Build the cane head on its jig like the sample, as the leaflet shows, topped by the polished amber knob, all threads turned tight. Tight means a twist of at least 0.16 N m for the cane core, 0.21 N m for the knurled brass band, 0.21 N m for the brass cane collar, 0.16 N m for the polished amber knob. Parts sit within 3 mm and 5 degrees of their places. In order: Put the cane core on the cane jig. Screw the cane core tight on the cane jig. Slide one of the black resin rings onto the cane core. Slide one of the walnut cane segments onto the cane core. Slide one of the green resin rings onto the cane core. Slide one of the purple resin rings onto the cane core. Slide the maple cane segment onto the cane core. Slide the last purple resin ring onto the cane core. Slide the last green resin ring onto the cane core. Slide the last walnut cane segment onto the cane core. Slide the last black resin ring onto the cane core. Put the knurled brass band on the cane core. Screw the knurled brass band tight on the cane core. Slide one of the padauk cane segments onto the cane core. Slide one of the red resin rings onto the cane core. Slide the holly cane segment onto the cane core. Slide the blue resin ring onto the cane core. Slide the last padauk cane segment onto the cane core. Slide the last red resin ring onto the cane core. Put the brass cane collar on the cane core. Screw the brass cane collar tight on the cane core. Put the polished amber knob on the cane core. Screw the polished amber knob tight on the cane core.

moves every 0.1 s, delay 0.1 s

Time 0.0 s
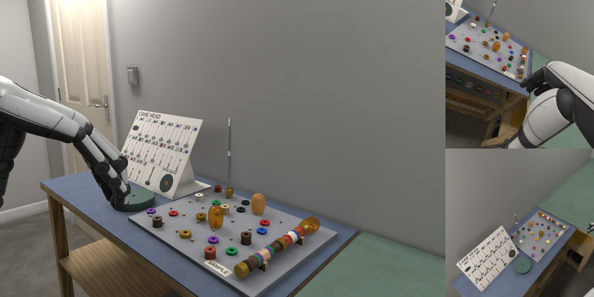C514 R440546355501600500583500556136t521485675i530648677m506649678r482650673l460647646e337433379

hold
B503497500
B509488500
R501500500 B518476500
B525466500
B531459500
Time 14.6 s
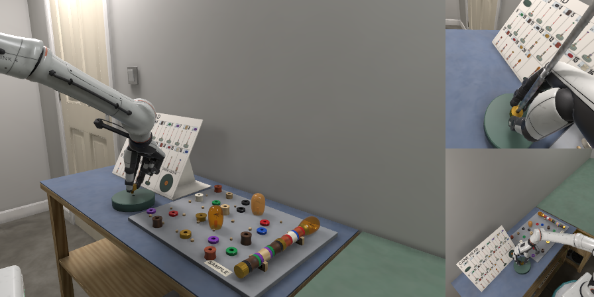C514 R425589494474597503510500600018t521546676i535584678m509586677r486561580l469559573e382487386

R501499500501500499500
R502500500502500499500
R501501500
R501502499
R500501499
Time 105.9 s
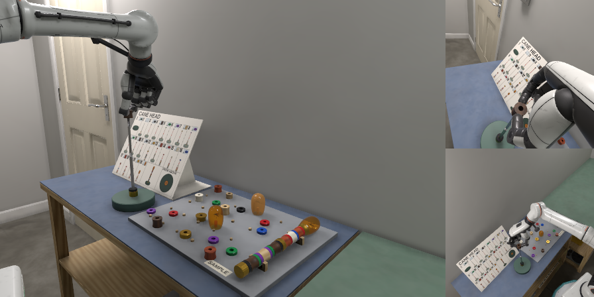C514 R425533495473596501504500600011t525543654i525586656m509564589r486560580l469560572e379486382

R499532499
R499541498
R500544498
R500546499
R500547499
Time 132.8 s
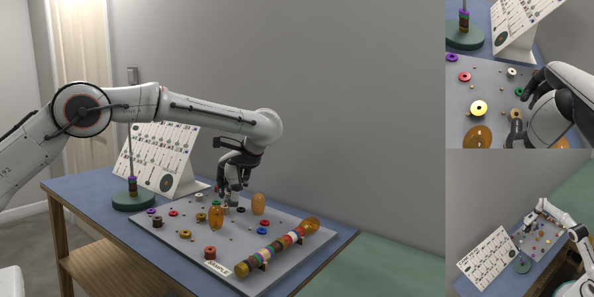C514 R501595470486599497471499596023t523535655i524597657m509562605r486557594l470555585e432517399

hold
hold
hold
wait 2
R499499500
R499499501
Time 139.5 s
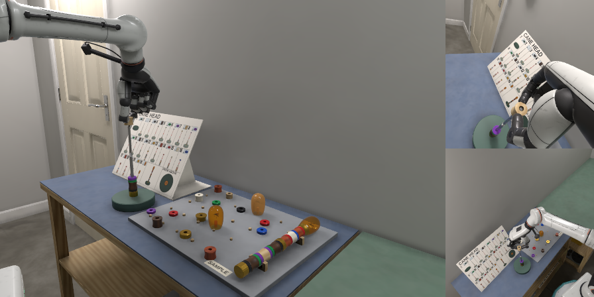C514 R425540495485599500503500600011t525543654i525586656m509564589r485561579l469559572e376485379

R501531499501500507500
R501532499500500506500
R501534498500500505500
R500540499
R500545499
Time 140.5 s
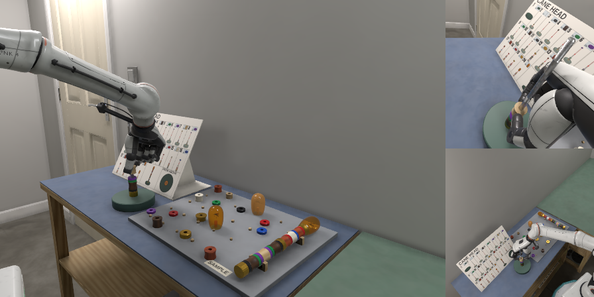C514 R425580495474596500503500600011t525543654i525586656m509564589r485561579l469559572e382487386

R500502499
hold
hold
hold
Rt500504499i501496499
Rt500501500i500499500
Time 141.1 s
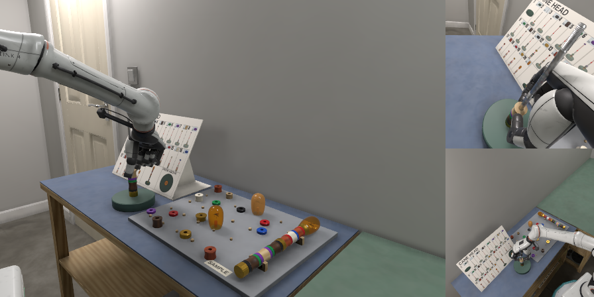C514 R425582495474597501503500600011t525543654i525586656m509564589r485561579l469559572e383487386

Rt500499500i500501500
Rt500498500i500502500
Rt500498500i500502500
Rt500497500i500502500
Rt499494500i499508500m500499504r500499502l500499502
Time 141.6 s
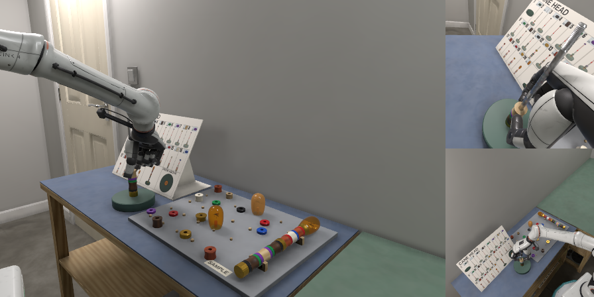C514 R425582495474597501503500600014t525541654i525588656m509564589r485561579l469559572e383487386

Rt499495500m500499508r501495505l501496504
Rt499498500i499506500m500499508r500497508l501497507
Rm500500509r500499505l501499505
Rm500499508r500500504l501500503
Rm500499507r500500503l501500502
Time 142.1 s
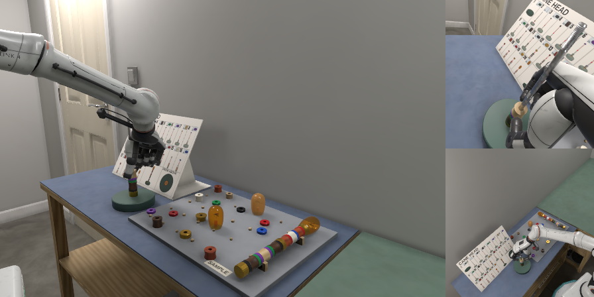C514 R425582495474597501503500600022t524536654i524596656m509563598r486557587l469556578e383487386

Rl500500502
Rr500500503l500500502
R503499498r500500503l500500502
R515499496r500500503l501500502
R526502491500502500500r500500503l501500503
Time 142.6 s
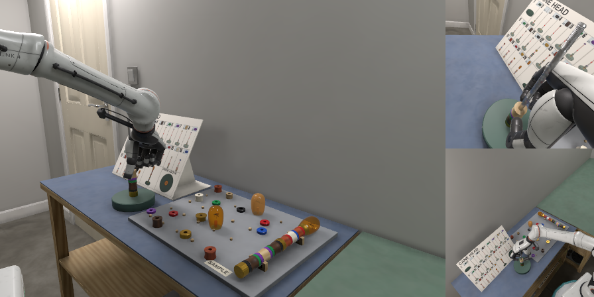C514 R425582495474597501503500600022t524536654i524597656m509562605r486557591l469556581e383487386

R531507482500507500500
R528511472500514500500m500500501
R520513465500524500500
R514516462500530499500
R511521462500529498500
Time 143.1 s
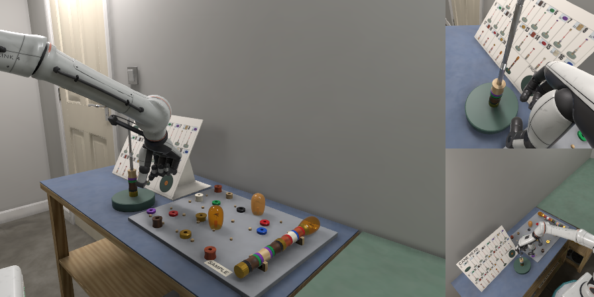C514 R440587484474596506525500597022t524536654i524597656m509562606r486557594l470556584e383486382

R509526466500524499500
R505527478499513499500
R502523490
R501512497
hold
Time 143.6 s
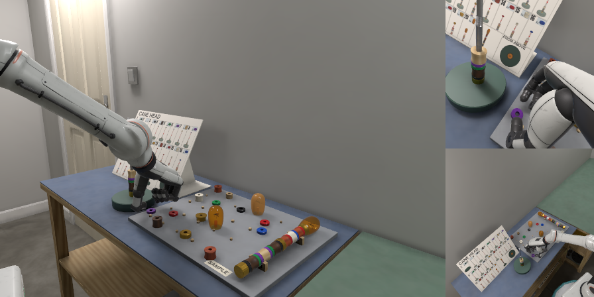C514 R445599471478596515556500583022t524536654i524597656m509562606r486557594l470556584e376485376

hold
hold
hold
hold
R499500500
hold
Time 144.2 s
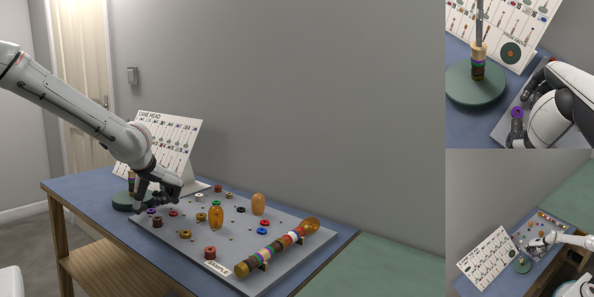C514 R445600471479597514556500583022t524536654i524597656m509562606r486557594l470556584e376485376

hold
hold
R500502499t500504500i500496500
R501506499t501505500i501495500
R501507499
R500505500i500495500
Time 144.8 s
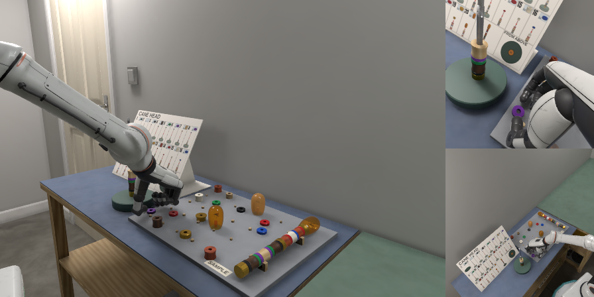C514 R445602471478597514556500583017t524539654i524594657m509562606r486557594l470556584e377485377

R500503500t500501500i500495500
Rt500501500i500495500
Rt500503500i501495500
Rt500504500i501495500
Ri501495500
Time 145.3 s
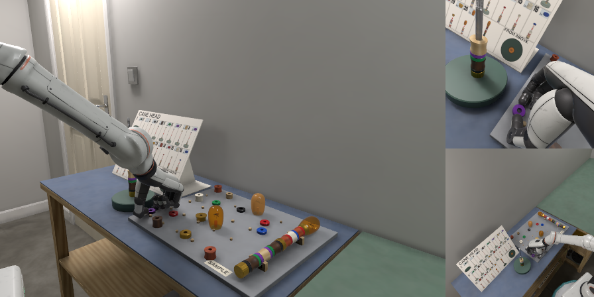C514 R445604471479597514556500583011t525542654i525587657m509562606r486557594l470556584e378485377

Rt500500499i500498499m500500499
R499499499t500503498i500497497m500500497r500500497l500500498
R499495499m500499495r500500496l501500496
R500488499t500505499i500496499r500500496
R500476500t501506499i501495499m500500495r500500496l501501496
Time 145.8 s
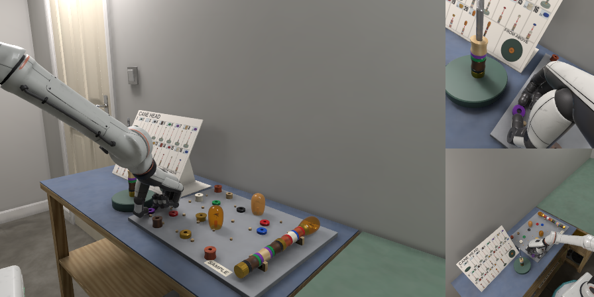C514 R445603471479597514556500583010t524543654i525585656m509562603r486557591l470556582e377485377

R499465502m500500495r500500496l501501496
R497454506500496500500t501505498i501496498r500500496
R496445509500491500500i501495498m500500496r500501496l500501497
R494441511500487501500t501506498m500500496r500501496l500501497
R493442512499485501500i501494497m500500496r500501496l500501497
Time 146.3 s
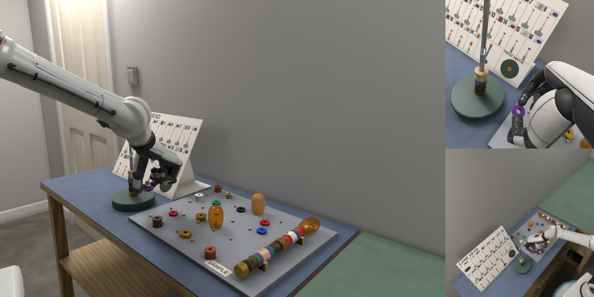C514 R444582473479597514551499586009t525543655i525585657m509561596r486557586l470557577e371485372

R494440513500483501500t501507497m500501496r499501497l500501497
R494440514500481501500r499501497
R494442513500482501500m500502498r499502498l500501498
R493443513500483502500m500502498l500501499
R493447513500486502500
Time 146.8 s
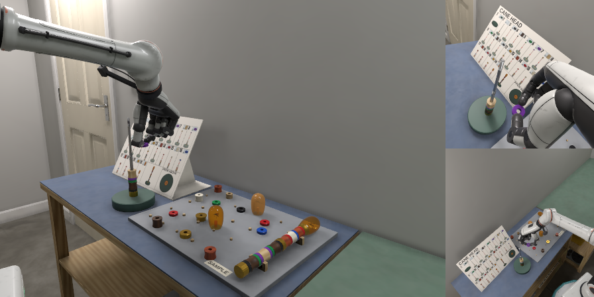C514 R440550480476597506521499598009t525543655i526585657m509563590r486559580l469559573e375485375

R493452515500489502500r500502499
R490467519500493501500
R487485522500496501500
R486497523
R489503520
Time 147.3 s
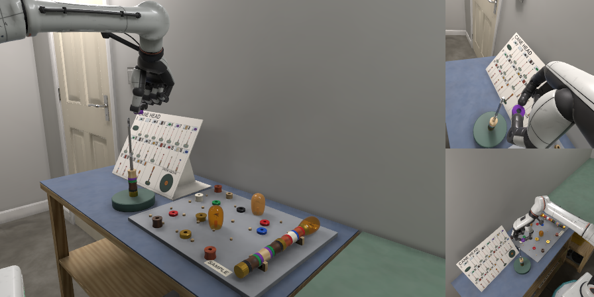C514 R434530489475597501504500600010t525543655i526585657m509564589r486561579l469559572e382487383

R494503511
hold
Rt500506497i500495498
R500499498t500504498i500496499m500500501
Ri500497499m500499503r500499502l501499502
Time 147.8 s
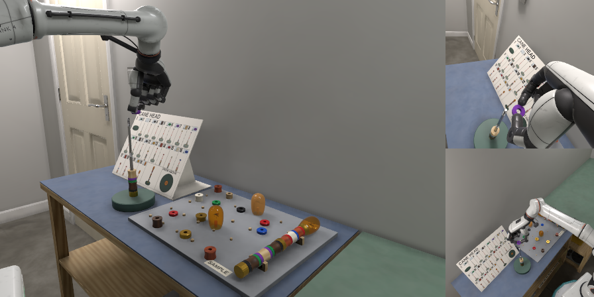C514 R431531495474597501503500600010t525543655i525585657m509564589r486561579l469559572e383487385

Rm500499504r500499503l501499503
Rm500499504r500499503
R500499498r500499502l501499502
hold
hold
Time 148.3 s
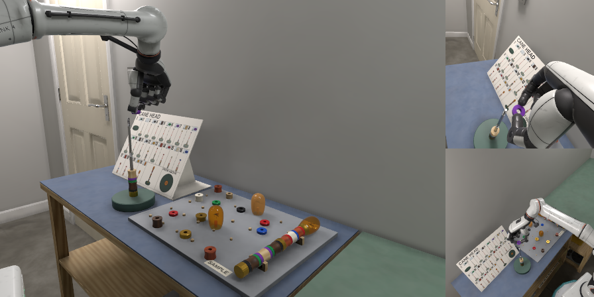C514 R431531495474597501504500600010t525543655i525585657m509563594r486559583l470558575e383487385

hold
R491501500497500502500
R484503501495500503500
R485503501496500502500m500500501r500500501l500500501
R489502499i501496498r500501500
R494502498m500500499r499501499l500500499
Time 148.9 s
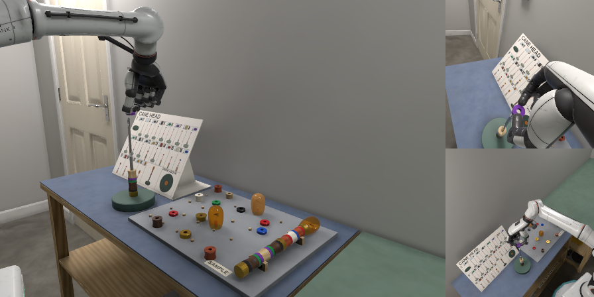C514 R426532495472596496504505600010t525543655i525585657m509563594r486559584l470558576e382487386

R498503499m500500499l501500500
R500504499i500497499r499500500
R500507499m500500501r500500501
R500515499
R500524499
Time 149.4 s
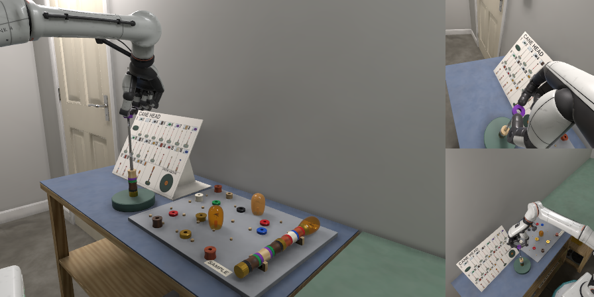C514 R425535495471596496504506600010t525543655i525585657m509563594r485560584l470558576e382487385

R499536498
R499546498i501496498
R500551499t501505498m500500499r500500499l500500499
R500550499i501495498m500500497r500501497l500501498
R500548498501500499500t501506498m500501496l500501497
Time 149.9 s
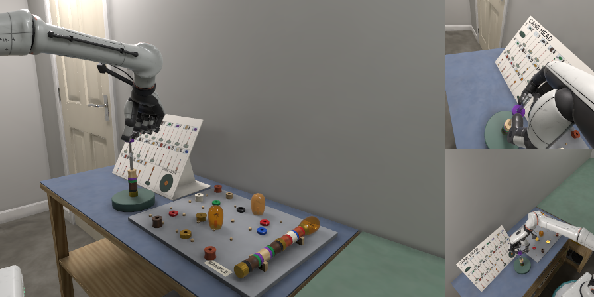C514 R425556495471596495503506600010t525543655i525585657m509563594r486560584l469557576e381487385

R500544498t500507497i501494497r500501497
R500532499m500501498r500501498l500501498
R500519499
R500508499m500500499
Rt501506498r500500499
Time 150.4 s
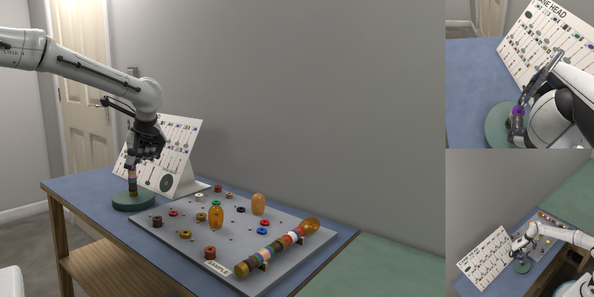C514 R425577495471596496503506600010t524543655i525585657m509564590r486561580l469559573e384487387

Rt501505498i501495498
Rt501506498
Rt501505498
Rt500502499i500499499
Rt500499500i500501500
Rt500498500i500502500
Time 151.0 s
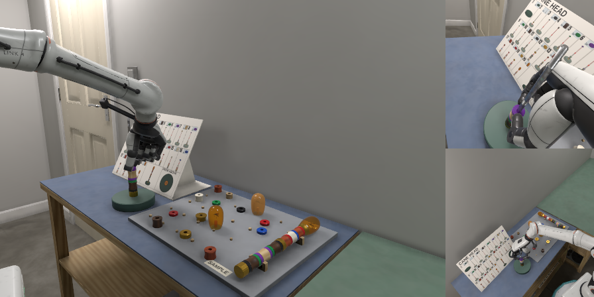C514 R425577495472596496503505600010t525543655i525585657m509564589r486561580l468559572e383487387

Rt500497500i500502500
Rt500497500i500503500
Rt500495500i499507500m500499504r500499502l500499502
Rt499494500i498509500m500498509r500496505l502496504
Rt499496500m500497511r500497508l501499506
Rt499499500m499499510r500499505l501499504
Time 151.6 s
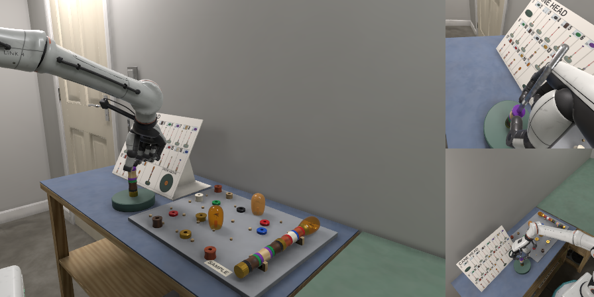C514 R425577495472596496503505600019t524537654i525593657m509563594r486559582l469558574e383487387

Rm499500507r500500503l500501506
Rr500500503l501498506
hold
Rm500500501r500500503l501499503
R502500498r500500503
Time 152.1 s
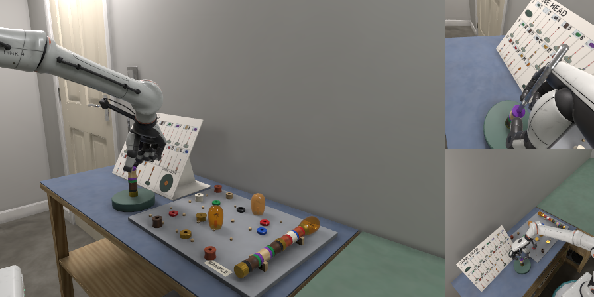C514 R425577495472596496503505600022t524536654i524597657m508561604r486557589l470555583e383487387

R513500498r500500503
R527501497r500500503
R543504494
R554507492501499500500
R559510491501498500500
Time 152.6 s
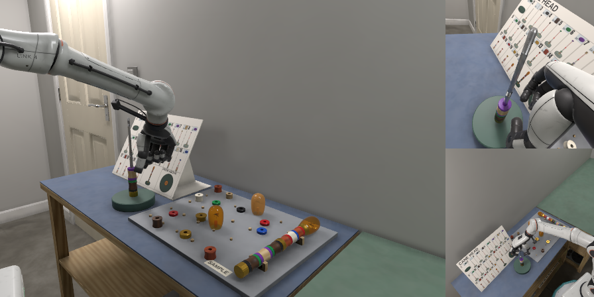C514 R436578494472596496503505600022t524536654i524597657m508561605r486557593l470555584e389489391

R558512490501498499500
R559514490502498499500
R557513490503498499500
R558513490502498498500
R556514490502498498500
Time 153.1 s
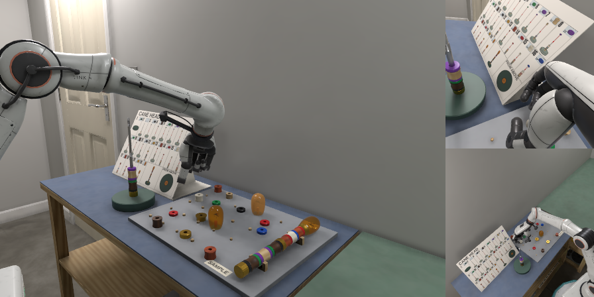C514 R469585490472596498499502600022t524536654i524597657m508561605r486557594l470555584e411500400

R548519491502498499500
R540524492
R523525496
R510522499
R502513500
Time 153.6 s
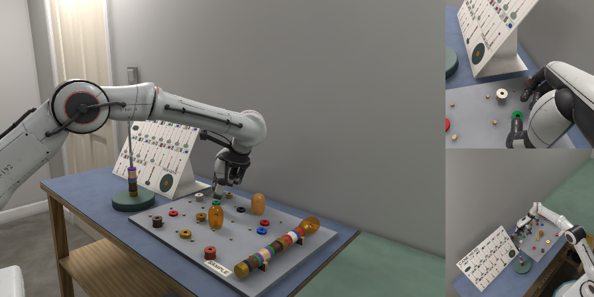C514 R493597487473596499496500600022t523536654i524597657m508561605r486557594l470555584e429517404

hold
hold
R499498499500500499500
R499500499t501503500i501497500
R499503500t501505500i501494500
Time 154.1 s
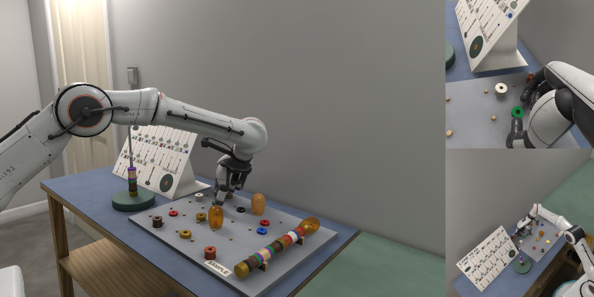C514 R494600487474597499496500600022t523536654i524597657m508561605r486557594l470555584e429517405

R499506500
R500506500t500503500i500494500
R500505500i500494500
R500503500t500501500
R499500499t500502500i501494499
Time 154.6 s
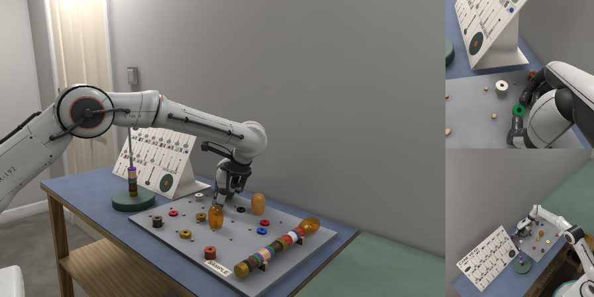C514 R494604487474597499496500600013t524542655i525589657m509561605r486557594l470555584e430518405

Rt500504500i501494499
Rt500499500i500498499
Rt500501499i500498499r500500499
Rt500503498i500497498m500501497r500500497l500501497
Rm500500496r500500496l501500496
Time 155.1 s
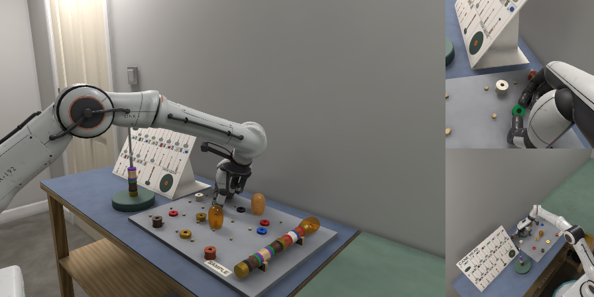C514 R494604487474597499496500600010t524542655i525586657m509561605r486557594l470555584e430518405

R500494499t501505499i501495499m500500495r500500496l501500496
R499487500i501495499m500500495r500500496l501501496
R497476500t501506498i501495498m500500496r499500496l500501496
R492466500t500505498i500497498m500500496r499500496
R482456501t500504499i500497499m500500496r499501497l500501497
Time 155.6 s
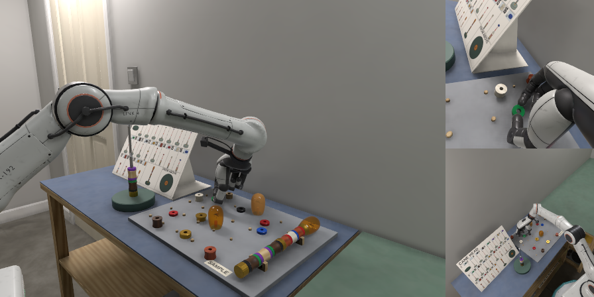C514 R494598487474597499496500600009t524543655i526585657m509562598r486557587l470557578e429517404

R472452503500501500500m500501497
R466451505t501505498r500502498
R463451505500501500500i501496498m500501498r500502498l500501499
R462453504499501501500t501506498i501495498m500501497r500501497l500501498
R462453504499502501500t501507497i501494497m500501497r500501497l500501498
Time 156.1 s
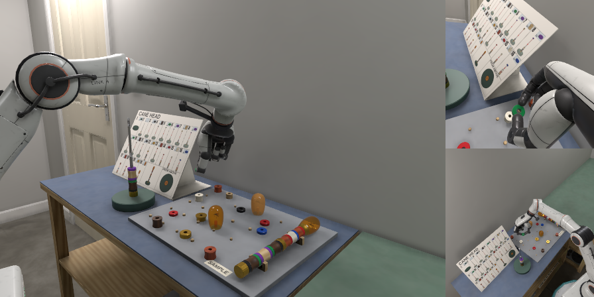C514 R479573489475597500498499600010t524543655i525585657m509563593r486559583l469558575e414502400

R463452505m500501497r500501497l500501498
R462451505500501501500r500502498
R463453504500502501500
R462453504l501500499
R463455504500501501500
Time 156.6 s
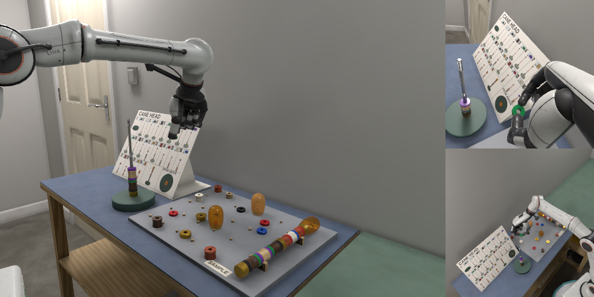C514 R458547491475597501502500600010t524543655i525585657m509564589r486561580l469560573e398492393

R464459505
R463471504
R463486504500500500500
R467498503
R475504502
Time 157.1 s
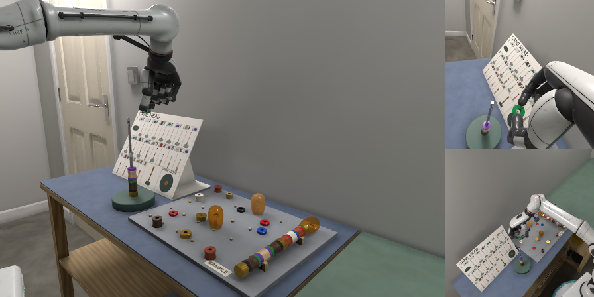C514 R437530494475597501503500600010t524543655i525585657m509564589r486561580l469560572e386488387

R487504501500500501500
Ri501495498
Rt501506498
Rt501504498i501497499l500500501
R499499499499500500500m500499503r499499502l501499502
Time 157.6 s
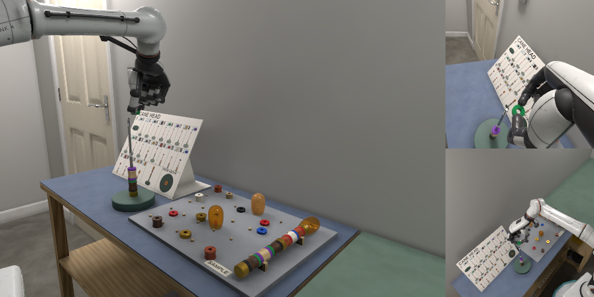C514 R431531495474597501503500600010t524543655i525585657m509564589r486561580l469560572e383487385

R492500500496500500500m500499504r500499503l501498503
R485501501493500500500i500497499m500499504r500499503
R485502501494500500500
R490502500t501505498
R495502499i501496498m500500499r500500499l500501499
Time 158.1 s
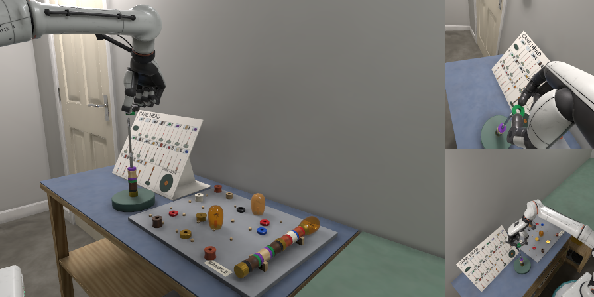C514 R426532495474596493504508600010t525543655i525585657m509563594r486560583l469558575e382487386

R499503499t500504499i500497499l500501500
R500505499m501500500r499500500l501500500
R500507499m500500501r500500501l501499501
R500513498t501504498m500500502l501499501
R500523498
